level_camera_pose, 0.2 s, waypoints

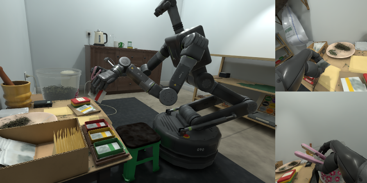R -327 219 1183, -26 30 -92, -79 -61 3, 36, tips 13 20 124, 24 72 125, 6 71 125, -10 41 61, -21 40 55. L -203 227 728, -45 88 -14, 30 30 90, 2, tips 15 -40 123, 24 -57 125, 7 -56 125, -10 -42 59, -21 -41 54. Base. Camera 379, 2 28 96, 100 -8 0
R418555546474530408421439503036t500500500i500500500m500500500r500500500l500500500 L449557432455588486530530590002t500500500i500500500m500500500r500500500l500500500 B500500500

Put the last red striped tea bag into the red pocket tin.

R418555546474530408421439503021t501505499i500498500m500499500 L450557426463590479518529594000t500497499i500501500m500502499r500501500
